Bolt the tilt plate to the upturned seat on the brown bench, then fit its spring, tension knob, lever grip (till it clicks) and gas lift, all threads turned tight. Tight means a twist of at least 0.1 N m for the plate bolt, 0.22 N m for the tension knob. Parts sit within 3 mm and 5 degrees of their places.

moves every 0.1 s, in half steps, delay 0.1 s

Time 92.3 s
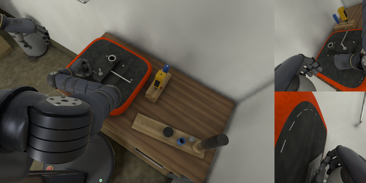C564 R449707374583553517480499598000t517535606i519556608m507544567r490541560l479540554e482652310 L399654373510599504407510464061t515491625i521415626m504415625r488414622l473412609e314644323

hold
R500502500500500500500
hold
hold
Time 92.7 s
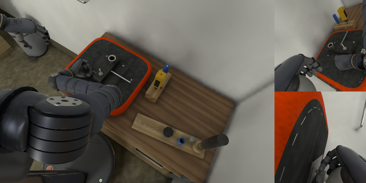C564 R449708374583552519478499598000t517535606i519556608m507544567r491541560l479540554e482652310 L399654373510599504407510464061t515491625i521415626m504415625r488414622l473412609e314644323

R498502498
R496504498
R496504498
R496504498
R498504498
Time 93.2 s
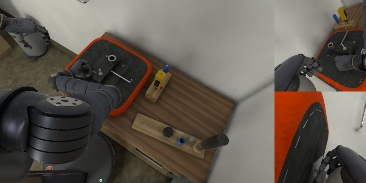C564 R448709374583552519478499598000t517535606i519556608m507544567r490541560l479540554e481652310 L399654373510599504407510464061t515491625i521415626m504415625r488414622l473412609e314644323

R498504498
R498504498
hold
Ri500497499m500500501
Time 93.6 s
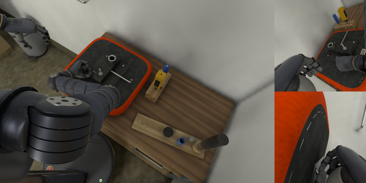C564 R448710374583552519478499598000t517535606i519555608m507544567r490541560l479540554e480653310 L399654373510599504407510464061t515491625i521415626m504415625r488414622l473412609e314644323

hold
R498498500
R492494498498500504500t500503499
R482492497499500510500e502496506
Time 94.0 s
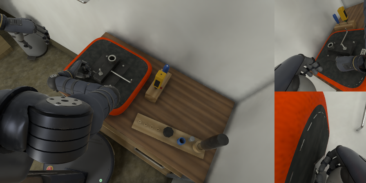C564 R448709374583552519478499598000t517535606i519555608m507544568r491541560l479540554e480653310 L399654373510599504407510464061t515491625i521415626m504415625r488414622l473412609e314644323

R472494494497500514500
R466498492495500518500
R462500492495500520500i500498500
R462500492495500520500t500502501i500498501m500499506r500500506l500499505
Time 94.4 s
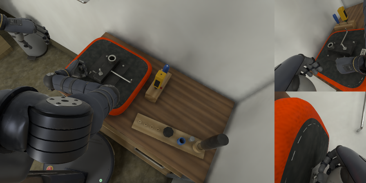C564 R441709373576562517478500598000t517538605i519553607m507544568r490541560l479540554e480653310 L399654373510599504407510464061t515491625i521415626m504415625r488414622l473412609e314644323

R466500494495500520500t500503501
R470500494495500518500t500504501
R478504495497500512500t500502500
R490506499498500506500t501502498i501496498m500501500r500500499
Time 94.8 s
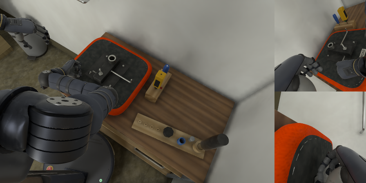C564 R433709371567572515478500598000t517540607i519552609m507543574r491541566l478539559e478654309 L399654373510599504407510464061t515491625i521415626m504415625r488414622l473412609e314644323

Rm500500498r499500497l501500498
Rm500500497
Rt500502499m500500497r500500497l501500497
R504490500500502500500m500500497r500500497
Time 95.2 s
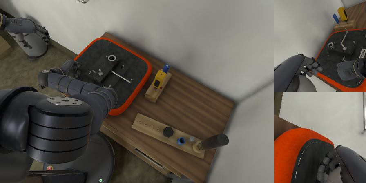C564 R432710371565574515478500598000t518540606i520551608m507543572r490541564l479539558e478654309 L399654373510599504407510464061t515491625i521415626m504415625r488414622l473412609e314644323

R508476500500506500500r500501498l500501498
R520476501500514502500m500500498r500501498
R534490502500524502500
R544500504500530502500
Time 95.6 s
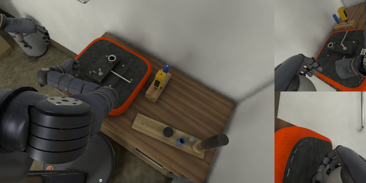C564 R434706371565575511483500599000t517540606i520551608m507543569r490541561l479540555e479654309 L399654373510599504407510464061t515491625i521415626m504415625r488414622l473412609e314644323

R546502503500532502500i500498499
R548504503500532502500
R548502503500532502500t500502499
R542502504500530502500
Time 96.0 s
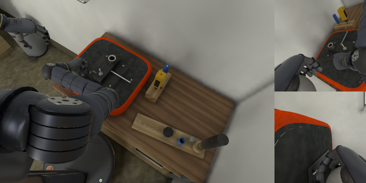C564 R444707371565576496507500600000t517540606i519551608m507543568r490541561l479540555e479654308 L399654373510599504407510464061t515491625i521415626m504415625r488414622l473412609e314644323

R534502502500524502500
R522502501500514500500
Ri500499499
Rt500501499
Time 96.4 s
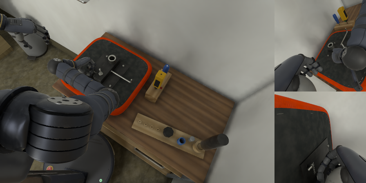C564 R452707371562577484525500597000t517540606i519551608m507543568r490541561l479540555e480654307 L399654373510599504407510464061t515491625i521415626m504415625r488414622l473412609e314644323

R498498500500500500500
hold
R500502500504504504500i501499499e506498502
R502506498513508511500
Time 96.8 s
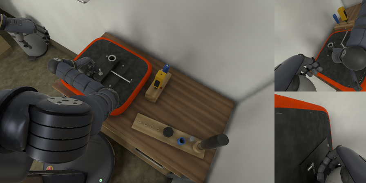C564 R452708371561578484526499597000t517539606i519551608m507543568r490541561l479540555e480654308 L399654373510599504407510464061t515491625i521415626m504415625r488414622l473412609e314644323

R502508498521512517500
R500510496523514519500i500498499
R500512496521514519500
R498512498519510515500t501502499
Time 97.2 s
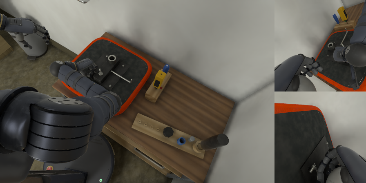C564 R451710371549587492536488592000t517539606i520551608m507543568r490541561l479540555e482656303 L399654373510599504407510464061t515491625i521415626m504415625r488414622l473412609e314644323

R496510500513510511500
R492506502507510510500
R488504503504510508500t500502499
R484502503504512508500
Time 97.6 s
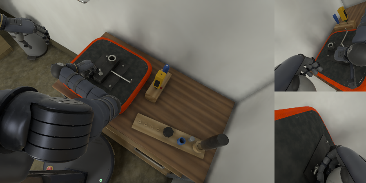C564 R449712371541591495544485588000t518539606i520551608m507543568r490541561l479540555e481658301 L399654373510599504407510464061t515491625i521415626m504415625r488414622l473412609e314644323

R484500503504514508500
R484500505502514508500
R484500505502514508500t500503499i500497498
R484500505504514508500m500501499l500500499
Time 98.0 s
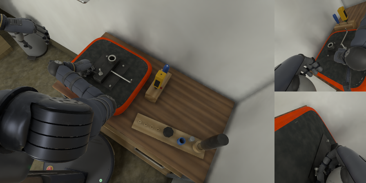C564 R445712372535593493554486583000t517540606i519551608m507543568r490541561l479540555e476658302 L399654373510599504407510464061t515491625i521415626m504415625r488414622l473412609e314644323

R484500503506514508500r500500499
R486500503506514508500
R486500503507514510500i501498499
R484500505507514510500
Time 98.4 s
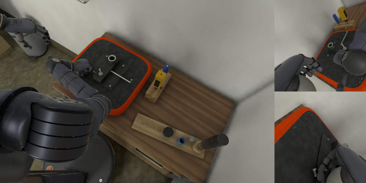C564 R442712373529595494563486576000t517540606i519551608m507544567r490541560l478540554e472658302 L399654373510599504407510464061t515491625i521415626m504415625r488414622l473412609e314644323

R484500505506512508500e486496509
R486500505504512508500t501503499i500497498e491494513
R488502503504510506500m500500499e495494510
R490506503504506506500i500496498r500501499l500501499e496494508
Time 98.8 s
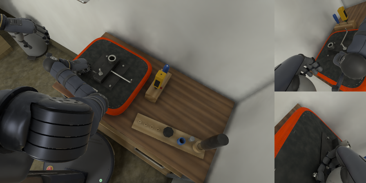C564 R439712374523597496571487569000t517540606i520551608m507544567r490541560l478540554e469658303 L399654373510599504407510464061t515491625i521415626m504415625r488414622l473412609e314644323

R492506502t500502499i500497499m500500499e499494510
R490504503500502502500t501503499i501496498e497494512
R486504505500502502500t502503499m500500499e493494512
R486504505502502502500t502503499r499500499e493492512
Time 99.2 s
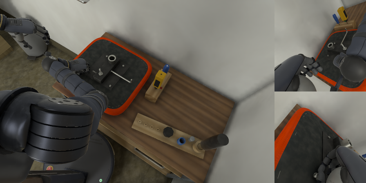C564 R436713375520598497573487567000t517541605i519551608m507544566r490542559l478541553e468656306 L399654372510599504407510464061t515491625i521415626m504415625r488414622l473412609e314644323

R490498503502498500500t501502499i500497498e501494510
R498490500500492500500t501501500i500499499
R504484498500488500500m500500501r500500501
R506482498500486500500t501500500l501499501
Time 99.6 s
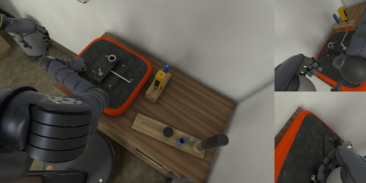C564 R435712375520598498571487570000t517540606i519551608m507544566r490542558l478541553e469655307 L399654373510599504407510464061t515491625i521415626m504415625r488414622l473412609e314644323

R504488498500490500500m499500502r500499502
R502494500t500501499
hold
hold
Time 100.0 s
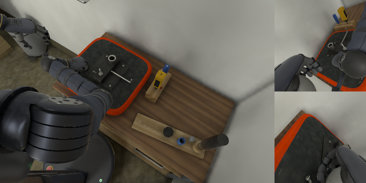C564 R436710375520598500567487573000t517539606i519551608m506544567r490541560l479540554e473655307 L399654373510599504407510464061t515491625i521415626m504415625r488414622l473412609e314644323

Rl500500501
hold
R500498500498496502500
R500494500494486504500t500497500i499504500m500500502r500500502l501500501
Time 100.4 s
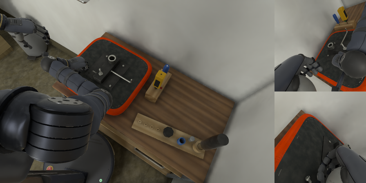C564 R436709375519598499566488574000t517540606i519551608m506544568r490541560l478540555e473655307 L399654373510599504407510464061t515491625i521415626m504415625r488414622l473412609e314644323

R502490502490478505500t500491502i499511500m500501503r500499503l501499503
R502486502488472507500t500489502i498514500m500501504r501498504
R502486500488470509500t500491502m500500502r500499503l500499503
R500488500488468509500t500496499m500500502r500500502
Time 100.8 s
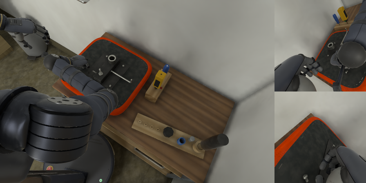C564 R436707375515599495550497586010t517530607i518564608m506545571r490539564l479539558e481654307 L399654373510599504407510464061t515491625i521415626m504415625r488414622l473412609e314644323

R498490500488466509500
R498492500490466509500m500500502r500501501
R498492502492466508500e540486504
R498492502492466508500m500499501e538484506
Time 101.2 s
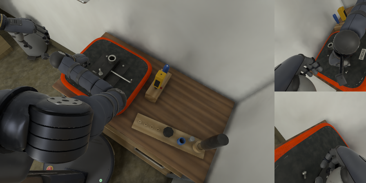C564 R435705375511599491529505596012t517529606i517566608m506545573r490540566l478539559e487653307 L399654373510599504407510464061t515491625i521415626m504415625r488414622l473412609e314644323

R498494500492466508500m500499501e536486504
R496496500492466508500
R496494500492466508500
R496494500494466506500
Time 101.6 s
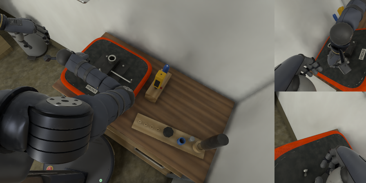C564 R434704375508599488499513599011t517529606i517566608m506544574r490540566l478539559e496649308 L399654373510599504407510464061t515491625i521415626m504415625r488414622l473412609e314644323

R496496500494464506500
R496496500494464506500
R496496500496466504500
R496498502496466502500
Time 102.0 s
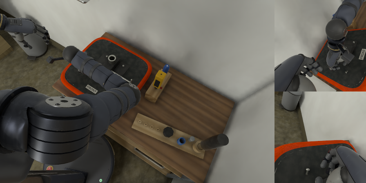C564 R433703375508599486475515596011t517529606i517566608m506544574r490540566l478539559e500647309 L399654373510599504407510464061t515491625i521415626m504415625r488414622l473412609e314644323

R494498500496464502500
R494496500496464504500
R494498500498464504500e513478517
R496498500498464502500
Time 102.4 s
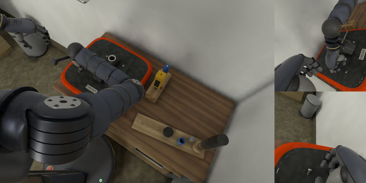C564 R432702375510599486450517585011t517529606i517566608m506544574r490540566l478539559e503643312 L399654373510599504407510464061t515491625i521415626m504415625r488414622l473412609e314644323

R496498500498464500500
R494500498498464500500
R492498498500464502500
R492498498500464502500
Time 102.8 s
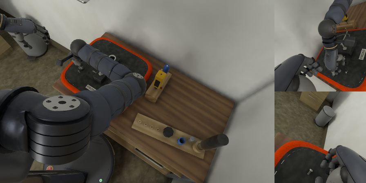C564 R431702375513598488429518568011t517529606i517566608m506544574r490540566l478539559e504639316 L399654373510599504407510464061t515491625i521415626m504415625r488414622l473412609e314644323

R494500500500466500500
R494500500500464502500
R496502500500464502500
R496502500500464502500
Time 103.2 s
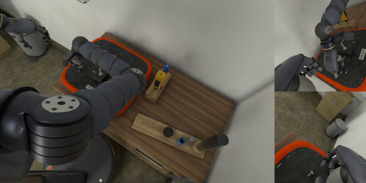C564 R430702375514599492413516546011t517529606i517566608m506544574r490540566l478539559e504636319 L399654373510599504407510464061t515491625i521415626m504415625r488414622l473412609e314644323

R494502498500464502500
R496502498500464504500
R498504498498464504500
R498506500498464504500
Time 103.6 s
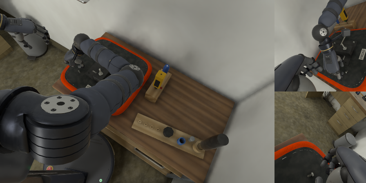C564 R429703375514599496403515520011t517529606i517566608m506544574r490540566l478539559e502634321 L399654373510599504407510464061t515491625i521415626m504415625r488414622l473412609e314644323

R496506500500464506500
R498508500500466508500
R500510500498466508500
R500512498498464508500
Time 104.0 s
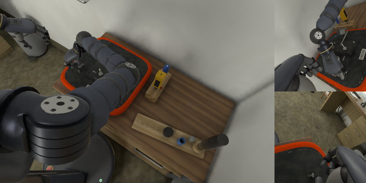C564 R428704375510600499401510494011t517529606i517566608m506544574r490540566l478539559e498634323 L399654373510599504407510464061t515491625i521415626m504415625r488414622l473412609e314644323

R502512500498464508500
R502512500497466510500
R502514502497466510500
R502514500499466510500
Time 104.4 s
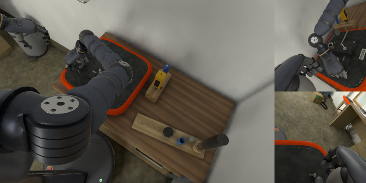C564 R428708375502600498407501464011t517529606i517566608m506544574r490540566l478539559e490635326 L399654373510599504407510464061t515491625i521415626m504415625r488414622l473412609e314644323

R500512500499468510500
R500510500499472510500
R500508500498478508500
hold
